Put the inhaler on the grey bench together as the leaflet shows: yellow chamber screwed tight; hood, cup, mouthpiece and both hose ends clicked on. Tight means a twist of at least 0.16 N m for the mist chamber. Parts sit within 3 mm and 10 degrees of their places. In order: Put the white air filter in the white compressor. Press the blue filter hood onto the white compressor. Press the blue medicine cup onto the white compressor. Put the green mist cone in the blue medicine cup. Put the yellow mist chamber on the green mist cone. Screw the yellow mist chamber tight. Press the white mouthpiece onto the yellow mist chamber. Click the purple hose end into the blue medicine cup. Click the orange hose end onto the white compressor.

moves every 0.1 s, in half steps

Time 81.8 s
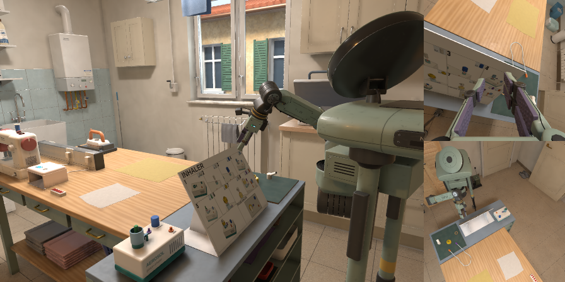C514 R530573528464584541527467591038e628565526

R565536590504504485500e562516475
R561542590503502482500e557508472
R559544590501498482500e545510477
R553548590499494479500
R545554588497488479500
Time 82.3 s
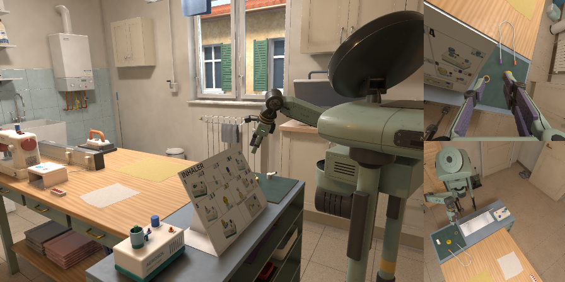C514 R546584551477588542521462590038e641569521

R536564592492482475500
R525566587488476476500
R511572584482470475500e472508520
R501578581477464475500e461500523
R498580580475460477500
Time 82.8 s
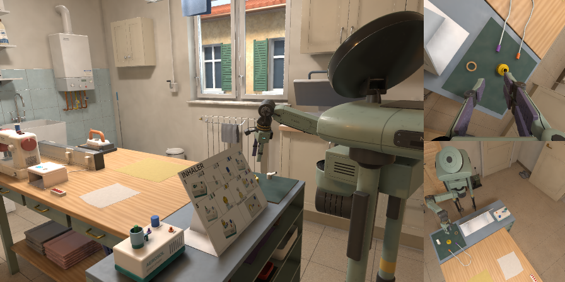C514 R552602574490596525491474596038e636574526

R495578575476460481500
R494578571475460483500
R493570560479466486500
R494558546484474490500
R495548534489482493500
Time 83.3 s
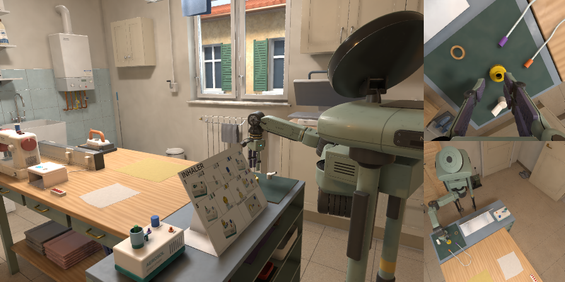C514 R551620591499600502459497591038e620581534

R495534517495490497500
R497522505
hold
hold
hold
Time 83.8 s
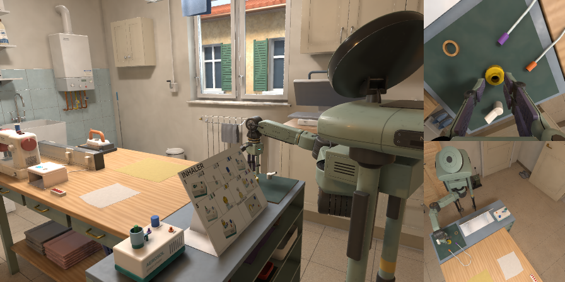C514 R551626593501600500455500589038e617583536

hold
R498506501
R498514501
R498524501499498502500
R498526499
R500522500
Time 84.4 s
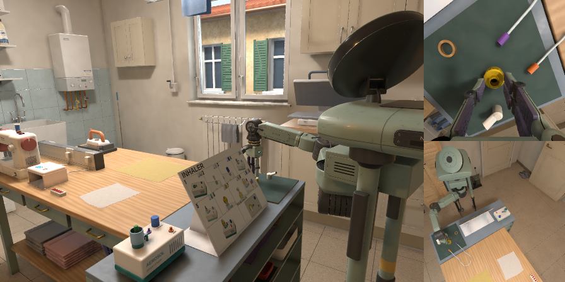C514 R550630594500600500455500589038e618585536

R500516500
hold
hold
R500500500500500500462
hold
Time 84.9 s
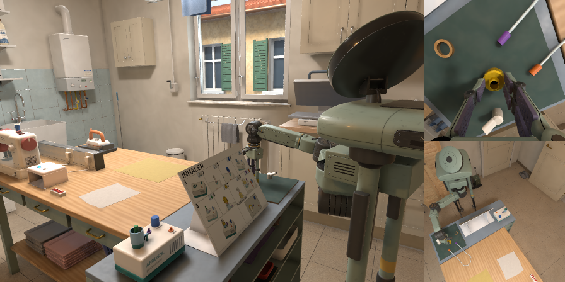C514 R550632593500600500455500589036e618587536

hold
hold
hold
hold
hold
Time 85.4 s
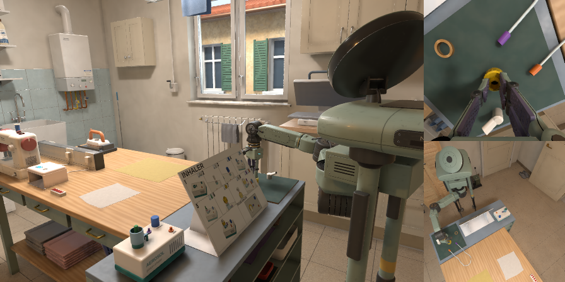C514 R550632593500600500455500589020e618587536

hold
R500498500
R500492500
R500482500
R500472500
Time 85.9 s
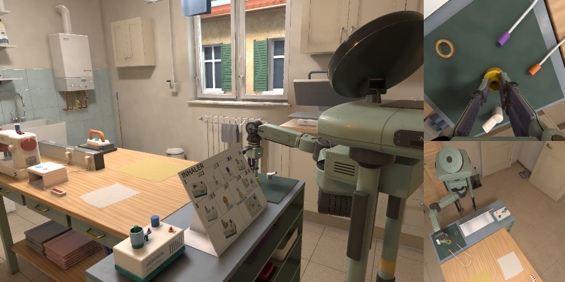C514 R550631594500600500455500589020e618586536

R500466500
R500472500
R500480500
hold
hold
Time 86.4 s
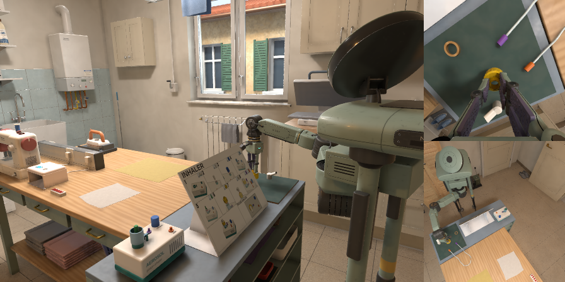C514 R550624593500600500455500589020e617583536

hold
R496488499502502501500e501484496
R487472495505506503500e502464492
R468450488511512507500
R451434481517518513500
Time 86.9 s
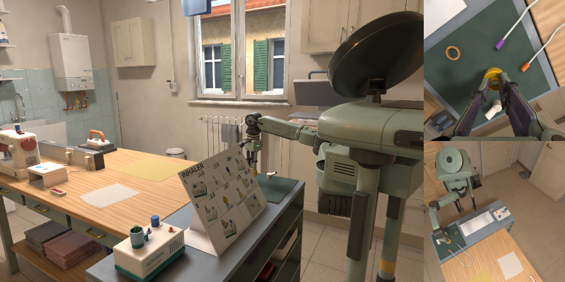C514 R548619592498600504459496591020e617577534

R434422475522524518500
R427418472523526523500
R419416469523528525500e496474493
R421420469522526526500e493482496
R420422467522524526500
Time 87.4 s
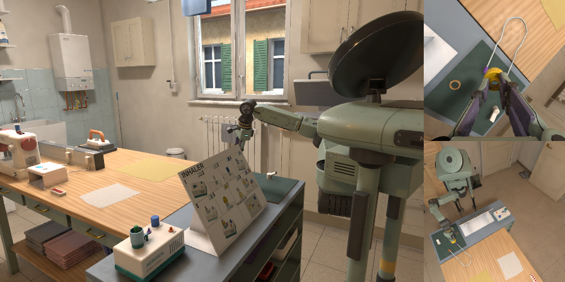C514 R529598585482595526484471594020e617569532

R421424463520522526500
R420430452516516525500
R418436441515508522500e471482499
R425446433512500516500e466492503
R426454427510494511500e454504511
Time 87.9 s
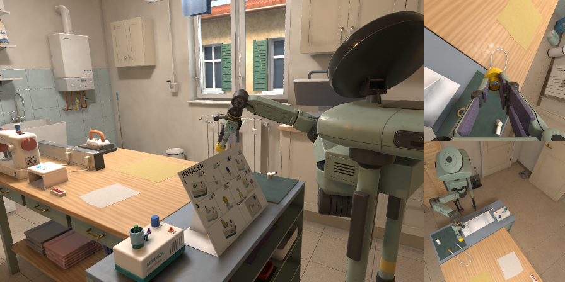C514 R508581572468585542502456590020e610563531

R426458419509488506500e448500509
R428468413507484504500
R433474408506480500500
R436480405505474497500e446494500
R439484401505470495500e434510506
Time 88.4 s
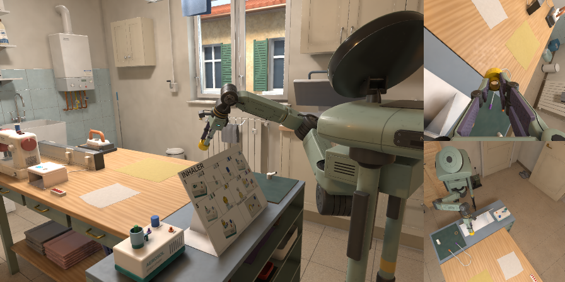C514 R490572548460581542489450586020e597560532

R441490402503470495500e434506501
R443494400504468493500e438490492
R443496394504464491500e439486488
R445498393504462491500
R449500396504460491500
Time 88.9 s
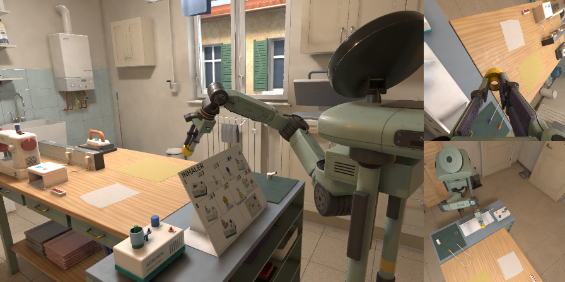C514 R475571522454583532460449576020e580559530

R451502396504458491500
R447506393505456489500
R449506396507456489500
R449508394509454490500
R452508392509452488500e424500468
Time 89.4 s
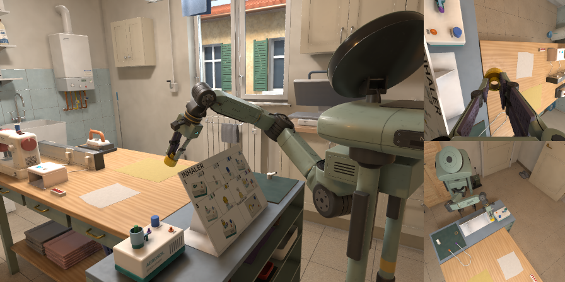C514 R462572494453586519430450551020e563556523

R454510393509452488500e412516465
R454514393512448487500e405526459
R454518393514444485500e408518449
R457522396515440481500
R459526396516434477500
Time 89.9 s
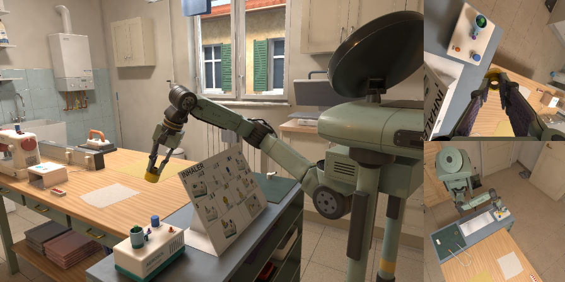C514 R452575469458590509410457511020e540560511

R465532404517430474500
R473536414518428470500
R479540424514428469500
R481542429511428468500
R483542438508432469500
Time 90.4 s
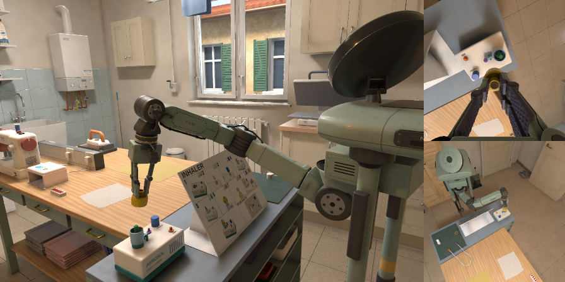C514 R444585444484599501419487443020e522562490

R486542443505438472500
R489546454504452478500
R493546471502468486500
R497536487500484494500
R499524498
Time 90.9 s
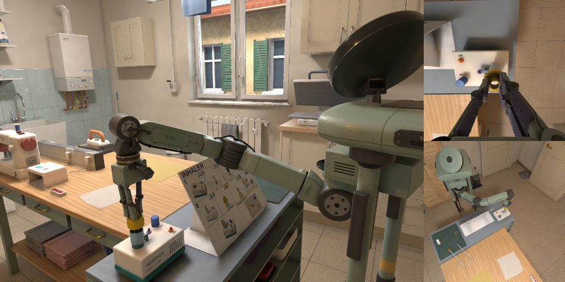C514 R441597434501600501445501417020e513568476

R500512500
hold
R500500500500498500500
hold
R500498500500500500500
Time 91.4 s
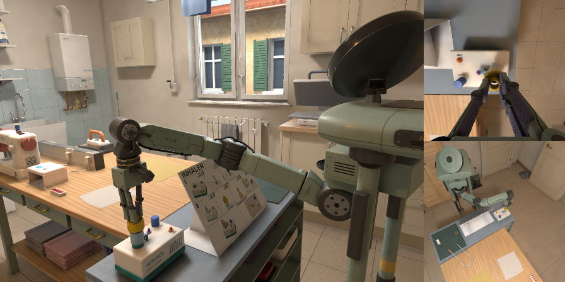C514 R441598434501600501445501416020e513568477

R500500500
R500504500
R500508500
R500510500
R500512500
R500510500
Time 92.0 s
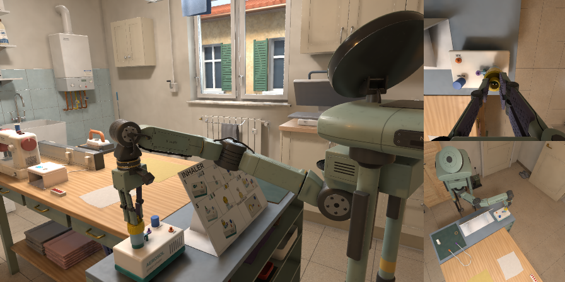C514 R441600434501600501445501416020e513569478

hold
R500500500
hold
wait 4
R500500500500528500500
R500500500500558500500
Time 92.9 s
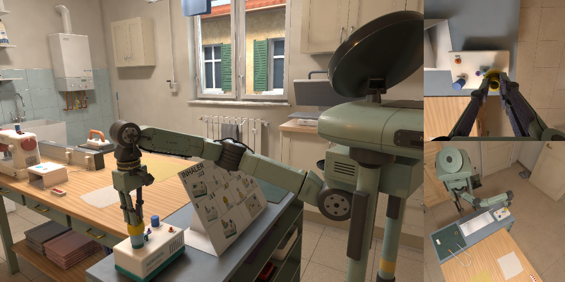C514 R441600434501600501444501417020e513569478

R500500500500584500500
R500500500502602501500
R500500500502612501500
R500500500502616501500
R499500502502614501500
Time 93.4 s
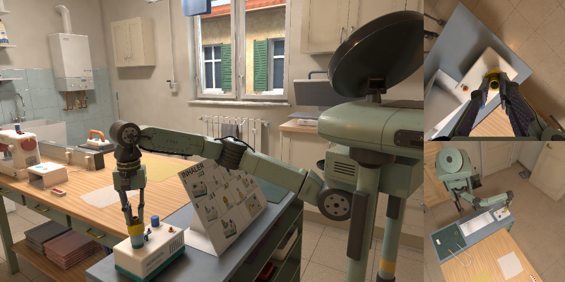C514 R441600434501600500401501486020e514568478

R499500502502616501500
R501500502501614502500
R502500501501616502500
R502500501502614501500
R502500501502616501500
